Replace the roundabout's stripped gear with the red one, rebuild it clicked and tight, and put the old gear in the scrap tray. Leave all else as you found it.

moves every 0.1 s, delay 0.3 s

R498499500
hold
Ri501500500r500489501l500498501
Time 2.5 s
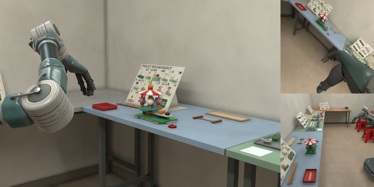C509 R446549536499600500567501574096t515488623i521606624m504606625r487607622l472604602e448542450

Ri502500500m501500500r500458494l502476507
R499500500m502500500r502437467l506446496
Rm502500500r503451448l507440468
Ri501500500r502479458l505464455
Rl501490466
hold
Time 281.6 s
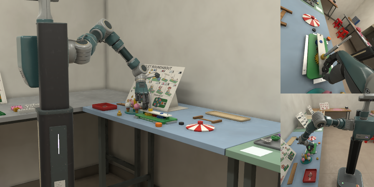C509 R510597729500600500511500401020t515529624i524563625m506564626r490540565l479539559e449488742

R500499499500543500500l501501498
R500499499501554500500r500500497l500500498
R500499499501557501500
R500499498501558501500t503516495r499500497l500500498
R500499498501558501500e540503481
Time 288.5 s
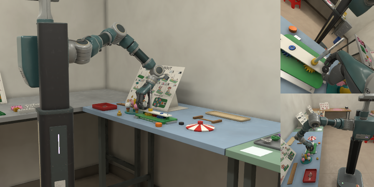C509 R510597729500600501438501422029t515525624i523569625m506569625r491541558l478540553e464493739

R499499498499464500500r500500502
R499499498500480500500r500500502l501500502
Rr500500502
Rr500500502l500500502
Rr500500502l500500502
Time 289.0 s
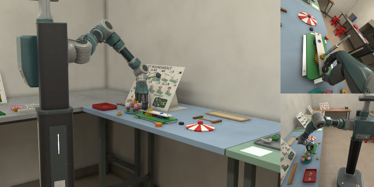C509 R510597729500600500509500400030t515525624i523570625m507570625r490540563l478540557e449488742

Rt500501500i500498500m500498500
Rt500503500i500496500m500496500r500500501
Ri500496500m500496500
Rt500503500i500496500m500496500
Rt500503500i501500500m500496500
Rt500503501i500501500m499500500
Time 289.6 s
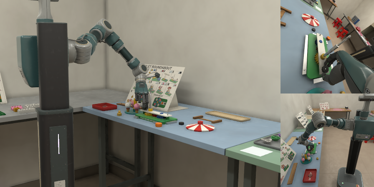C509 R510597729500600500510500400024t515527624i523567625m507566625r490540566l478539560e449488742

Rt500501500i500498500m500499500
Rt501507498i499494499m500496498r500500498l501500498
R500500499500503500500t501510497i499493498m500494498r500500497
R500500499500522500500r500500497l501500497
R500500499500543500500t501511497i499493498m499493498r500500497
R501500499501554500500r500500497l500500498
R501500498501557501500t502513496i499492498m500492497r500500497l500500498
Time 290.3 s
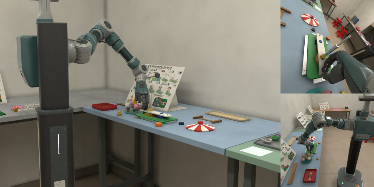C509 R510597729500600500504500400020t515529624i524565625m506564625r490540564l479539558e451490742

R500500498501557501500t503514496i499491498r500500497l500500498
R500499498501557501500t503515496m500491497r500501497l500501498e540503481
R501499498501558500500l500501498
R501500497501558500500r500501498l500501498
R500500497501558500500
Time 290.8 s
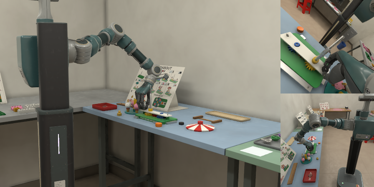C509 R510597729500600500419500441019t514530624i524564625m506564625r490540559l479540554e470493736

R500499497501554500500
R501499497500535500500r499501499l500501499
hold
hold
Ri498490497r500502499
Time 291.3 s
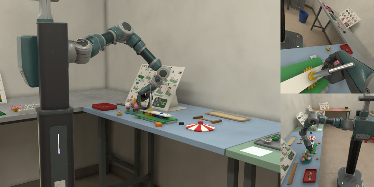C509 R510597729500600500407500536019t515530624i524564626m506564625r490541557l478541552e478490729

Rt502511497i498493498m500493497r500501500
R500499498500499499500t500504499i500498499m500498499
R500499498500497499500t500499500i500501500m500501500r500499500
R500500498500493499500t500499500i500501500m500501500r500499500
R500500498500487500500t500498500i500501500m500501500
R499500498500469500500t500497500i500502500m500502500
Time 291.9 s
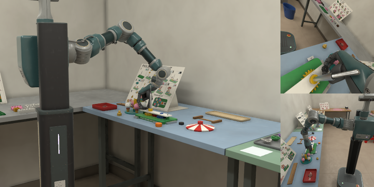C509 R510597728500600500408500538022t515529624i524567626m506566626r490542556l478542551e478490729

R499500498500452499500t500496500i500503500m500504500
R499499500500443499500
R499499500500441500500r500500501l500500501
R498499500499441500500r500499502l500499501
R498499500499441499500r500499506l501497503
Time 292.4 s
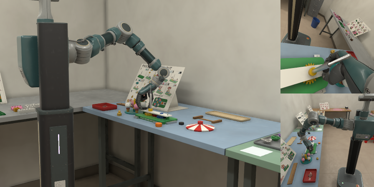C509 R510597728500600501403501477029t515525624i524570626m506570626r490542556l478542551e474493733

R498499500500441499500i499499500m500499500r500499505l500499503
R498499499500443499500t500499501l501499506e464492511
R498499499499453499500r500500502
R499499499499465500500r500500502l501499504
R499500499500481500500r500500502
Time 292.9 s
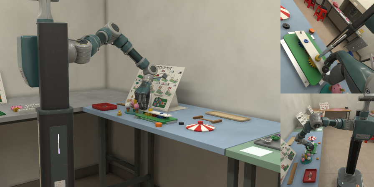C509 R510597729500600501474501403030t515525624i524570626m506570626r490540562l478540556e456491741

Rr500500502
R500499499500499499500r500500502
hold
Rt501505500i500496500m500496500
Rt501507500i500493500m500494500
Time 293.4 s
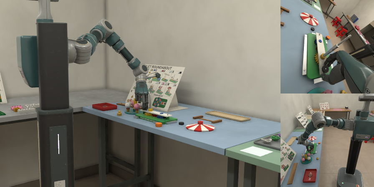C509 R510597729500600500507500400030t514524625i523569626m506569626r490540565l479539560e449489742

Ri500493500m500494500
Rt500506499m500499499
Ri500496498m500497498
Rt501512496i499494497m500494497r500500498l500501498
Rt502517494i499490496m499490496r500500497l501500497
Rt502517494r500500497l501500497
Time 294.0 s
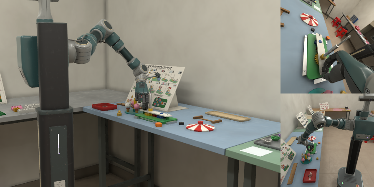C509 R510597729500600500507500400020t515530625i524564626m506566625r490540566l479539560e449489742

R499499498500504500500r500500497l501500497
R500499498500523500500m500491497r500500497
R500499498500543501500r500500497l500500498
R500499498501553501500r500500497l500500498
R500499498501556500500
R500499498501557500500r500501498l500501498
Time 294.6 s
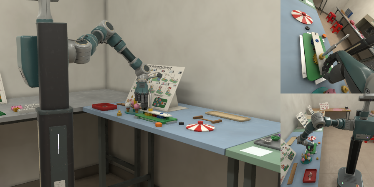C509 R510597729500600500476500403018t515531624i525563625m506564625r490540560l479539555e455491741

R500499498501557501500
R500499497501557501500
R500499497501557501500r499501499l500501499e528497482
R500499498501557500500
R500498498501553500500
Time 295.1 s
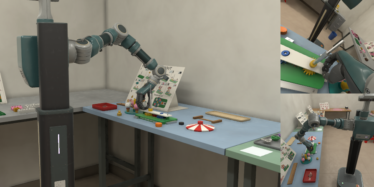C509 R510597729500600500404500471018t515531624i525563625m506565625r490541558l479540552e473494734

R500498498500534500500i497490498r500501499l500501499
R500499498500513500500
hold
hold
Rt501508498i499495498m500495498
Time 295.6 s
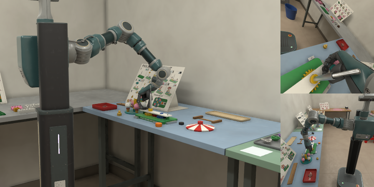C509 R510597728500600500409500541018t515531624i524564626m506565625r490542556l478542551e478491730

R501498499500498499500t500501500i501500500m500499500
R501498499500493499500t500499500i500501500m500501500
R500499499500486500500t500498500i500501500m500501500
R499500499500470500500t500498500i499501500m500502500
R499500499500453500500t500497500i499502500m500502500
R499499499500444499500t500497500i499503499m500504499
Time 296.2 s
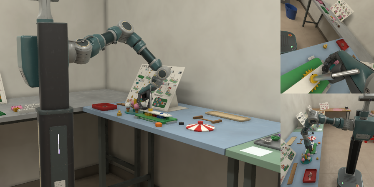C509 R510597728500600500406500534022t515530624i524566626m506567626r490542556l478542551e478491730

R499499500500442499500m500502499
R498499500499442500500t500498500i500502500r500499502l500499501
R498499500499443500500t500498500m500499500r500497503l501497503e471501515
R498499500500443500500r500499506l500499504
R498499499500444499500i500499499r500499504l500499503
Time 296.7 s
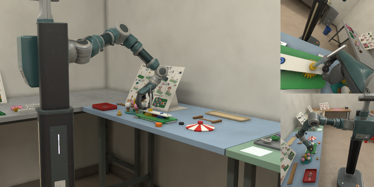C509 R510597729500600501414501448029t515526624i523570625m506570625r490542556l478542551e468494737

R498499499499453499500r500500503l500501504
R498499499499465499500r500500502l501499504
R500500499500481500500r500500502l501499504
Rr500500502
R500500499500499500500r500500502
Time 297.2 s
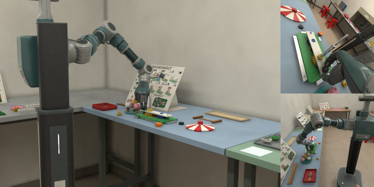C509 R510597729500600500492500400030t515525624i523569625m506570625r490540562l478540557e450490742

R499499499r500500502
Rt500502500i500499500m501498500
Rt500504500i500497500m501495500
hold
Rt500504500i500497500m500498500
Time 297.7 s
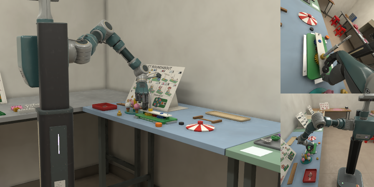C509 R510597729500600500504500400030t515525624i523569625m506569625r490540566l479539560e449490742

Ri500497501m500501500
Rt500501500i500497500
Rt500499500i501500500m500499500
Rt501505499i500498499m499495499r500500499l500500499
Rt501509498i499496499m499494498r500500497l500500497
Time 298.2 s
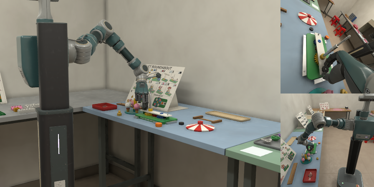C509 R510597729500600500503500400023t515529624i523566626m507567626r490540566l479539560e449490742

Rt501508498l501500497
R499499498500504500500t501509498m500495498r500500497
R499499498500523500500t501510497i500495499m500494498r500500497l501501497
R500500498500543500500e534510493
R501500498501553500500t500511497i499494498m500494498r500500497l500500498
R500499497501555500500r500501497l500500498
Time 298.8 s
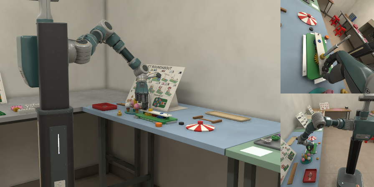C509 R510597729500600500498500400020t515530624i523565625m506565625r490540562l479539557e452491742

R500499498501555501500t502513496i499494498m500493497l500500498
R500499498501555501500t503515495i499493498m500492497r500501498l500501498
R500499498501555500500t503516495
R500499498501555500500r499501498l500501499
R500499497501555500500l500501499
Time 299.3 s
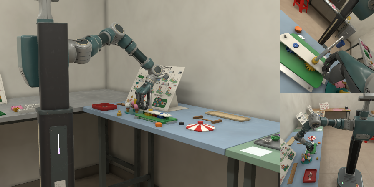C509 R510597729500600500417500445019t514531624i524564625m506565625r490541558l479540553e471494736

R500499497501552500500
R500499498501533500500i498492498r500502499
R500499498500512500500
hold
hold
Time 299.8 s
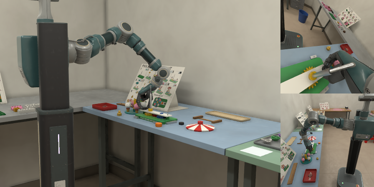C509 R510597728500600500407500537018t514531624i524564625m506565625r490542556l478541551e478491730

R500499499501499500500t502511497i499494498m500494498
R500499499501497500500t501504499i500498499m500498499
R500499499500493500500t500499500i500501500m500501500
R500499499500487499500i500501500m500501500
R499499499500470499500t499498500i500501500m500501500
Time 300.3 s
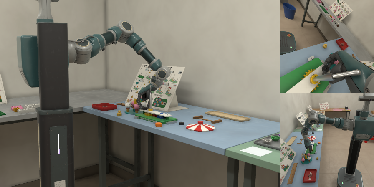C509 R510597728500600500408500540019t515531624i524565625m506565625r490543556l478541551e478491730

R498499499500453500500t499497500i500501500m500502500
R499500499499444500500t500497500i500502500m500503500
R499500500499442499500t500498500m500502500
R498499500500442499500t500498500r500498504l500500502e475503515
R498499500500442500500t500498500i499501500r500499504l500499503
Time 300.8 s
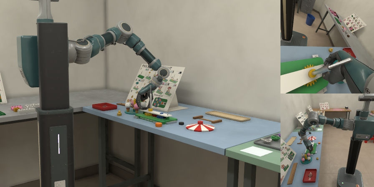C509 R510597728500600500401500488025t514528624i524567625m506569625r490543556l478541551e474493734

R498499500499442500500r500498507l501498506
R498499499499444499500t501498501
R498499499499453499500r500500503l500500503
R499499499500465500500r500500502l500500502
R500500499500481500500r500500502l500500502
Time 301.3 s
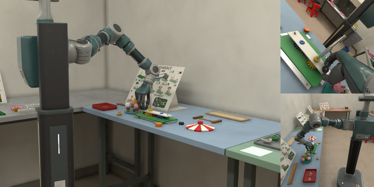C509 R510597729500600500462500408029t514525624i523569625m506570625r490541562l479540556e456492741

R499500498500493500500
Rr500500501
R499499499
Rt500504500i500497500m500497500
Rt500506500i500495500m500495500
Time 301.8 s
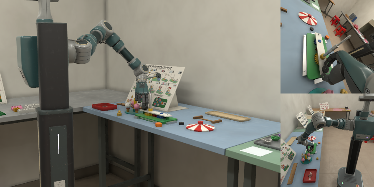C509 R510597729500600500505500400031t515524625i523570625m506570625r490541565l478539559e449490743

Rt500506500i500495500m500495500
Rt500506500i500495500m500495500
Rt500502499i500499499m500499499
Rt500508497i500497499m500496498r500500499l501500499
Rt501514495i499494498m500493497r500500497l501500497
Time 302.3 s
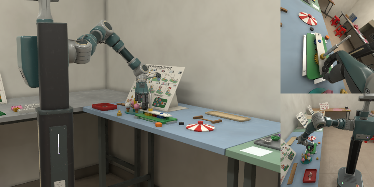C509 R510597729500600500504500400021t515529625i524565626m506566626r490541565l478539559e449490743

Rt501517495i499491498m500491497
R499499498500504500500r500500497l500500497
R500499498500522500500r500500497e520506497
R500499498500542500500l501501498
R500499498501553500500r500500497l501501498
R500499498501556500500
